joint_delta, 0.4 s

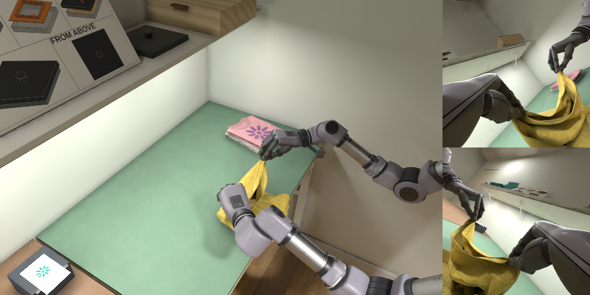R joints 26 2 90 57 -53 -48, 680 -121 160, 53 47 -71, 53 47 71, 0, tips 14 40 125, 21 50 125, 5 50 127, -11 47 121, -28 49 109. L joints 27 0 89 57 -54 -49, 682 105 159, 52 -48 -71, -52 48 -70, 0, tips 13 -44 125, 21 -49 125, 5 -52 127, -11 -47 122, -28 -48 110. Torso joints 494. Base. Camera 326 779 938, 40 -68 -61, -86 -51 1

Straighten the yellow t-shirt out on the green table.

R506500494501501498500t505533484i498482492m500488493r500500500l500500500 L505500494502501498500t507468484i499517492m500513493r500500500l500500500 B518500500
